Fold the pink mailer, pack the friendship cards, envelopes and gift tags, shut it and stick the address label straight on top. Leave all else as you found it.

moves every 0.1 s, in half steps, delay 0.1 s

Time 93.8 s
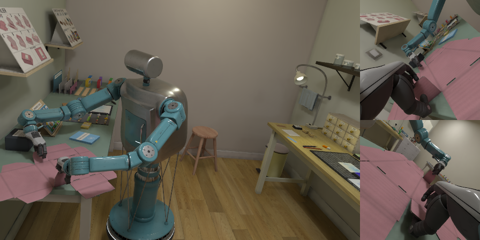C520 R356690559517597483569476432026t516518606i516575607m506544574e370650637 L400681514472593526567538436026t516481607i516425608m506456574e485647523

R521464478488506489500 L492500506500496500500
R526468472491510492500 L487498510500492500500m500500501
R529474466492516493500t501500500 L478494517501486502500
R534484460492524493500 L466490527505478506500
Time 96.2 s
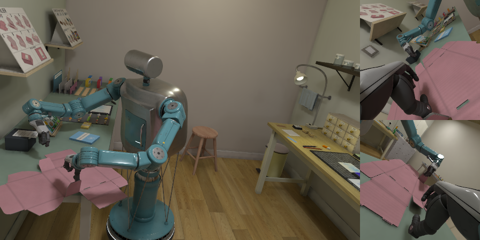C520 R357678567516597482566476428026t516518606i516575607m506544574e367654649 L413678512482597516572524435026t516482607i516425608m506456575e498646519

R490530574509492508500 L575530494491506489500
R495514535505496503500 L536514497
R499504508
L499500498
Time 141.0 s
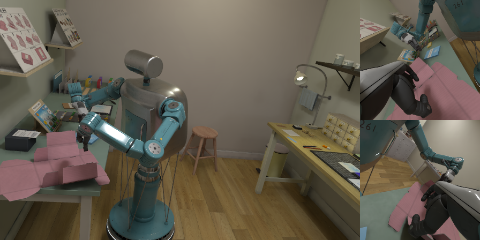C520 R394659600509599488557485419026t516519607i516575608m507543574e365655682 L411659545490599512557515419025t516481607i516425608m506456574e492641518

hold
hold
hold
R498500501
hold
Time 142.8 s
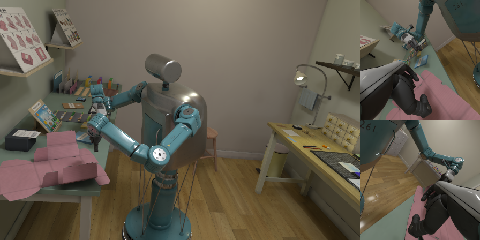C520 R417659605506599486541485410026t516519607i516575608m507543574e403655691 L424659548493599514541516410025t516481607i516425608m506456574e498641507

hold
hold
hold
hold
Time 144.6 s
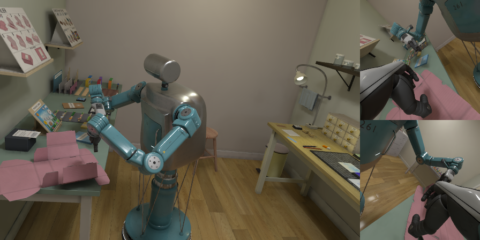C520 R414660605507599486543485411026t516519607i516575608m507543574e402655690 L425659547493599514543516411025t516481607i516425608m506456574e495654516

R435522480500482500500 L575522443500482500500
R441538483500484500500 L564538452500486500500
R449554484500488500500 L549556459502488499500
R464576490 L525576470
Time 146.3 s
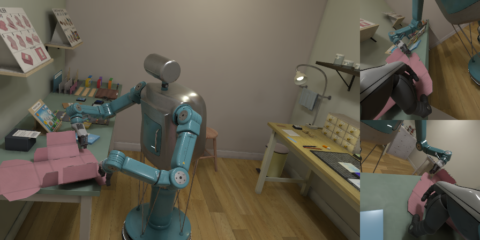C520 R394690599509599488556485418026t516519607i516575608m507543574e405662683 L442690529491599513556515419025t516481607i516425608m506456574e523666515

hold
R496516495 L497518500
R497532490 L492534499
R503526485 L488528507
R509508483 L486508514
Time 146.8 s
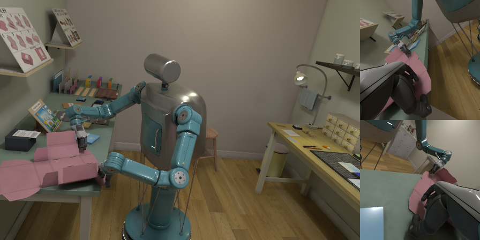C520 R394693598509599488556485418026t516519607i516575608m507543574e406663682 L442693529491599513556516419025t516481607i516425608m506456574e523667516

R508498488 L492496512
R505494493 L495490507
R506482495 L497480505
R506470495497500500500 L497470505501500502500t500498499
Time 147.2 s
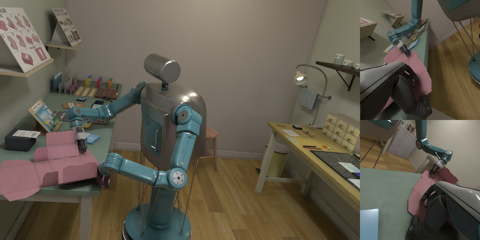C520 R395693596509599488556485418028t517516607i516575608m507543574e406664681 L440694531491599512556515419027t516483607i516425608m506456574e522668517

R507464492491500495500t499504499 L493464508508500507500
R508462488484498490500 L492462512515500509500t500497498
R513460482482498487500t499505498 L488462517520500512500
R519460472480500485500 L484462525521500514500
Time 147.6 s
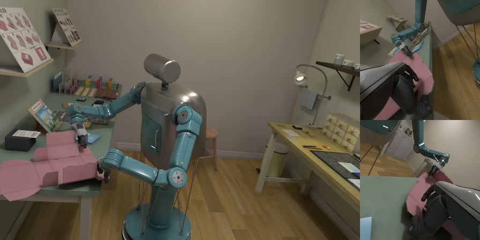C520 R396687595512598483555479419028t517516607i516575608m507543574e405663681 L439687532488598517556521420027t517483607i516425608m506456574e521667516

R522470467482500487500 L479470532518500513500t500498499
R528484462486502488500t499504499 L473482537514498512500
R531496455491510492500 L467496542511490507500t500499500e486522527
R528496452495520497500t500501500 L464496541505482503500e490522529
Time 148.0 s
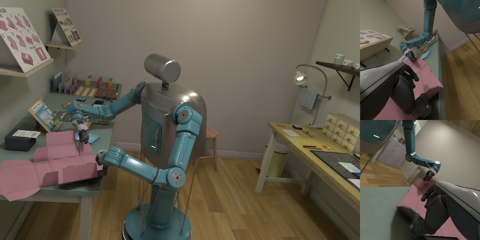C520 R400680589520594471553465423024t516520605i516575608m507543574e407665679 L435680538479594529554535424024t516480605i516425608m506456574e519669518

R531496452496526498500 L465496543501474502500t501500501
R528502452496528498500 L464502541501472502500t500501501
R528512455497518500500t500499501 L467512539502480503500
R524520463498508501500 L472520535
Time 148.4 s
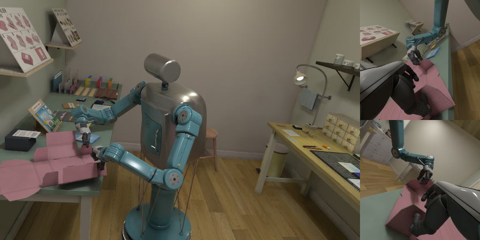C520 R405679578516592465538462416023t516521605i516575608m507543574e410669676 L427679547473592527565538434024t517480606i516425608m506456574e517673524

R516532475497508500500t500499501 L482534525501494502500
R507540487496510498500 L489542512502490503500
R502540496t500498501 L497540502
R498534501 L500532497501496502500t500501500
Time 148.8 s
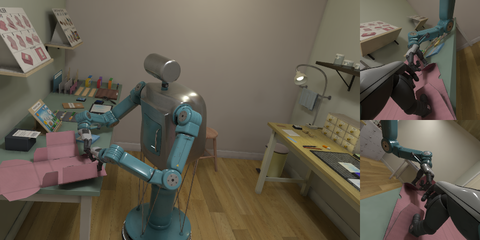C520 R409685572514592463532460414024t516520606i516575608m507543574e414672674 L423686553470592527569540440025t516481606i516425608m506456574e518677529

R497522502500502500500t501498500 L500522497
R498506501 L502506499500500500500
R498478504500496500500 L505478496500504500500
R496452511500492500500 L508452491500508500500
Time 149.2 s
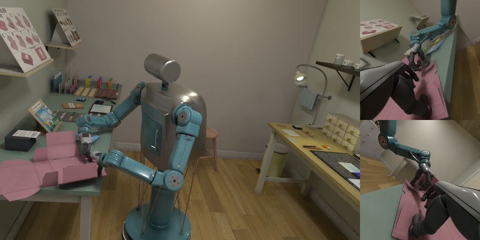C520 R409690572514591462530460414025t516519606i516575608m507543574e416674675 L423690552469591527570541441025t516481606i516425608m506456574e519678530

R486448524500490500500 L517448479500510500500
R476458537500490500500 L527460466499510498500
R471466544504488502500 L533466458498512497500
R471464544508486504500t500501500 L533464458492514493500
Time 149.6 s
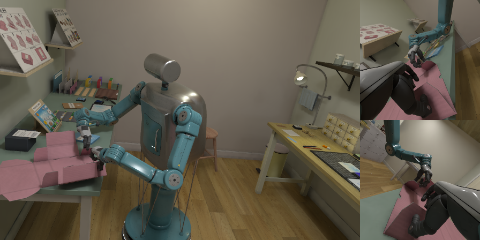C520 R406681577516592463536460416026t517518606i516575608m507543574e411670677 L426681548471592528566540436026t516482606i516425608m506456574e519674525

R476462537516484508500 L529460466487516487500
R485458530522482511500 L523458477482518484500
R501458514525480516500 L512458496478520482500
R510462503525482516500 L505462509478518482500
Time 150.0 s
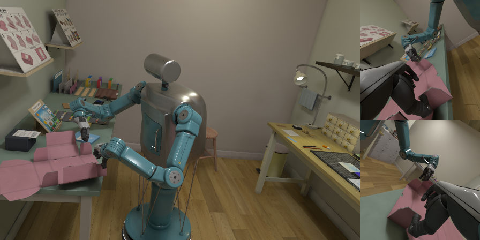C520 R401673586515596474548471417025t517519606i516575608m507543574e404662677 L433673541481596522561529426026t516482606i516425608m506456574e516667517

R509476498516490510500 L500478510484510487500
L501492504
hold
hold
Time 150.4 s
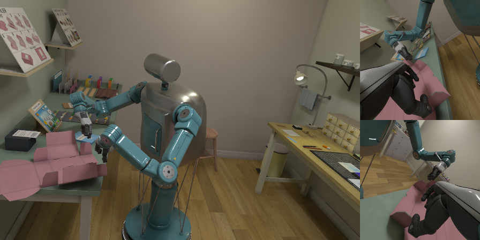C520 R402668587509599487556484419025t517519606i516575608m507543574e399656671 L434668541491599512556515419026t516482606i516425608m506456574e509660514

hold
Lt501501504i500496506m500500505
Lt501509513i500487515m499499521
Lt501519517i502476516m498471544
Lt497526512i504475509m498445544
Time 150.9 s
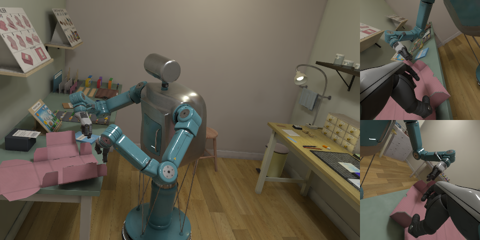C520 R403668587509599487556484419025t517519606i516575608m507543574e399656671 L434668542491599512556515419036t517487616i516415620m506457588e509660514

Lt499520504i505485502m499447527
Lt499512499i503494499m500467508
Lt500505499m500483500
hold
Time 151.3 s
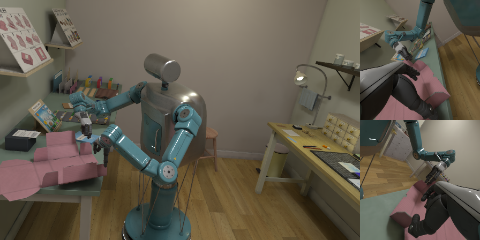C520 R403668587509599487556484419025t517519606i516575608m507543574e399656671 L434668542491599512556515419096t516511623i521396625m504401626e509660514

hold
Rt500498503i500503504m499500503
Rt502492512i500512514m499504520
Rt501481516i502523516m498524541
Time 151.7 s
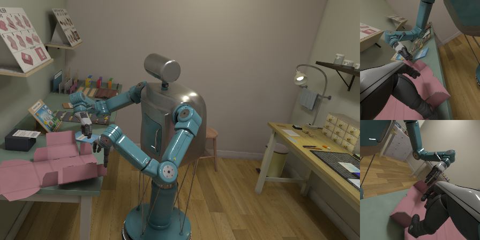C520 R403668587509599487556484419027t517518608i516577611m506543577e399656671 L434668542491599512556515419096t515512623i521398625m504394625e509660514

Rt499474513i503524510m498547544
Rt498478505i505513503m499558529
Rt499489501i504504501m500539511
Rt499495499i502503500m500521501
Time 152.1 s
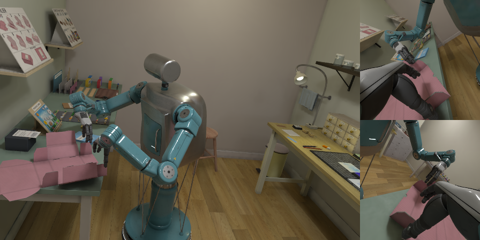C520 R403668587509599487556484419093t516491624i520603625m504594626e399656671 L434668542491599512556515419096t515512623i521398625m504394625e509660514

hold
Rt499503501i500496501m500499499 L497500500
R504500505498500507500t499509501i500489501m500492499 L483498501499486498500
R509500508496502514500t500512501i500488501m500489500 L463498502499472496500
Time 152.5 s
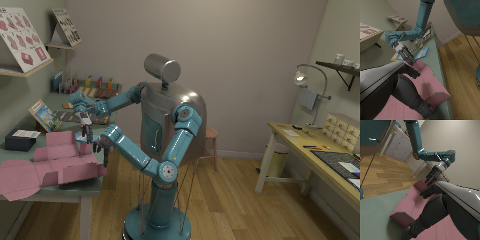C520 R403668587508599487556484419096t515490624i521602625m504604625e399656671 L433668541491599512557515419096t515512623i521398625m504394625e509660514

R511500514492502516500t500512500i500490499m500488500 L453496505498464494500
R511500514492502516500t500510499i500490499m500488500 L450496501495462494500
R510502513492502516500t500511500i500489500m500488500 L450494501495462494500
R512500511491502517500t500514500i500487500m500488500 L452494500496462495500
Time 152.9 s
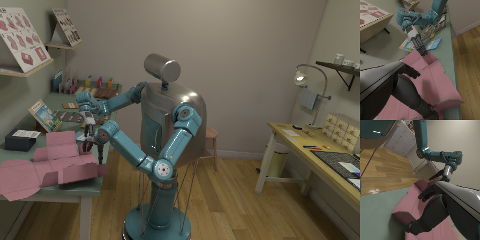C520 R404668589496598482557487418068t515505624i521587625m504589625e400657676 L424667542493599508577510437096t515512623i521398625m504394625e504659515

R510502513492502516500t500513500i500487500m500488500 L451494503496462495500
R510500513492502516500t500511500i500488500m500488500 L451496503495462494500
R511502514494502518500t500509500i500495500m500489500 L450500501495462494500
R513504513492502519500t500502500i500496500m500495500 L450508501496464495500
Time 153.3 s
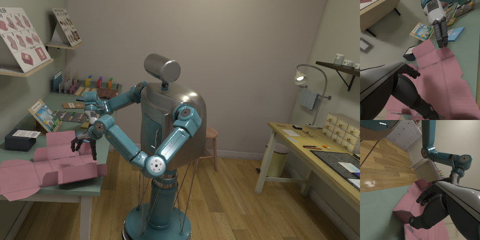C520 R406668591484596477557490418038t515519624i521571625m504574625e402658682 L413666542496600503592505460096t515512623i521398625m504394625e496657518

R510512510489502522500t500502500m500497500 L448530503496468495500
R508518507485502522500 L451552503498472497500
R504518505488500517500t501513497i500492498m500495498 L464556503499484498500
R501514502492500512500t500503500i500499500m500499500 L481548502497494500500
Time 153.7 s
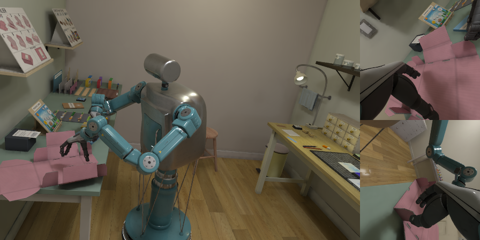C520 R408670593469590470557492418031t515523624i521569625m504569625e405659688 L403673543500600501598501481096t515512623i521398625m504394625e490657523

R500512497495500509500t500509498i500494499m500497499 L488542502
R502512499496500508500t499496501i500504501m500502501 L491540502
R500512500495502507500 L491540502
R500512500495502507500 L491538502
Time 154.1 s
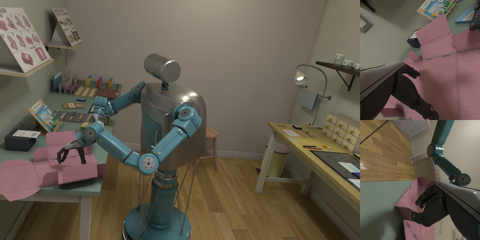C520 R408673593463586466557493418023t515529623i521566625m504567625e407661691 L400682543500600500598500482096t515512623i521398625m504394625e490660526

R499508498497500505500 L494526502
hold
hold
hold
R496510498497500500500t500505500i500495500m500495500 L500508500
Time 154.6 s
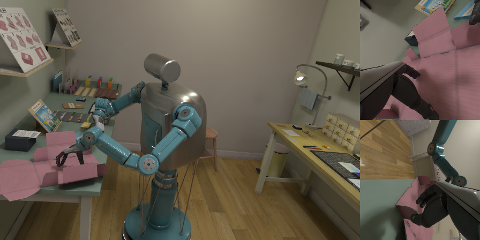C520 R407674593460585465557493418028t515525624i521569625m504569625e409662693 L399687544499600500598500482096t515512623i521398625m504394625e490662527

R491520495494500502500 L500516500
R489524493495502504500i500495500m500495500 L500520500
R489520493497502502500t500504500i500495500m500495500 L498518501
R493512495i500495500m500495500 L498518501
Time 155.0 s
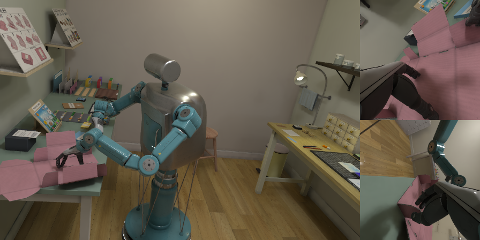C520 R406677592459583463557492418019t515530624i521564625m504564625e410663694 L399689544499600500598500482096t515512623i521398625m504394625e491663528

R496508498497500500500t500503500i500495500m500495500 L500518500
R496506498t500503500i500495500m500495500 L502524499
R496506498t500504500i500495500m500495500 L502528499
R496504498499500498500t500504500i500494500m500495500 Lm500498501
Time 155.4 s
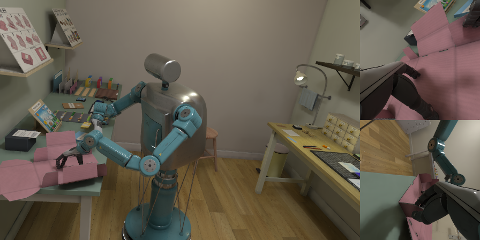C520 R405679591458582461556490418010t515533624i521558626m504558625e412664695 L399690544497600500598503482096t516513623i521398625m504395625e491664528

Rt500504500i500494500m500495500 Lm500497501
Rt500504500m500496500 Lm500496501
Rt500501500i500498499m500499499 Lt499498501
Rt501507497i500494497m500498498 Lm500495501
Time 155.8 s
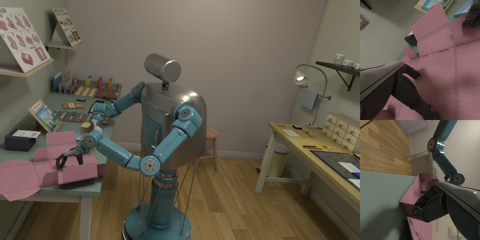C520 R405679591459582461556489418001t515537624i521553626m504552626e412664695 L399690544496600499598504482096t515514622i521398625m504396625e491664528

Rt502515494i499490495m500496497 L503528500t499497501
R496502498t502520492i499486494m500494497 Lm500494501
R496502498
R496502498 Lt500497501m500493500
Lt500497501m500493500
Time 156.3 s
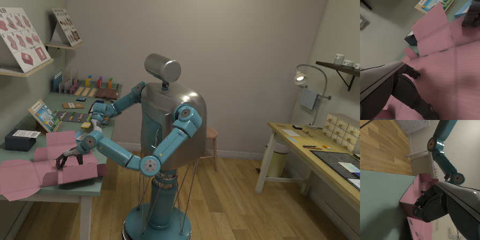C520 R404680591459582461556489418000t516538624i523551625m503551624e412664695 L399690544496600499598504483096t515513623i521398625m504396626e492664528

Lm500492500
Lt500496501
R492500493508500497500 Lm500492500
R488494484520498489500
R483488478530498483500 Lm501493499
R481488477533498481500 L502528499m501495499
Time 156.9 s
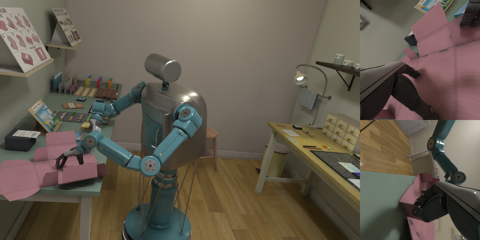C520 R404679590462586465556492418000t516538624i523551625m503551624e409663691 L399690544496600499598504483096t515513623i521398625m504392626e492664528

R478490476531498481500 Lm501497500
R475490479527498476500 Lt500495502m500499501
R473492478526498474500 Li501496499m500501501
R473494478524498473500 Li501495499m500502501
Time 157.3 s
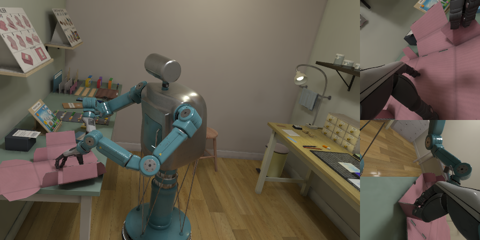C520 R401677587477596485557501418000t516538624i523551625m503551624e402659676 L399691544497600499598503483096t515513623i521397625m504388625e491664528

R473496478524498473500 Li501495498m500503500
R470500478524498473500 Li500499500m500505501
R470502478524498473500
R471504477524498473500i496486493 Lm501506502
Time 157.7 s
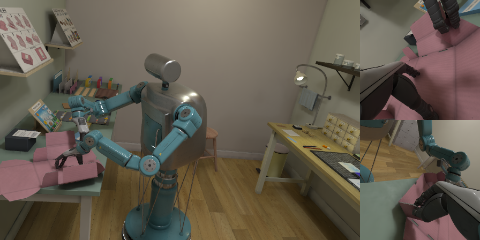C520 R397675583497600501559503420000t517538624i523551625m503551624e398653663 L399691544497600499598502483096t515513623i521394624m504388624e491664528

R470508475523498474500 Lt501495501m501507502
R464514475518498478500 Lm501508502
R462520474512498483500t502519492i501488495m501495498 Li500501500m501509502
R463526476504498489500 Lt501494502m501510503
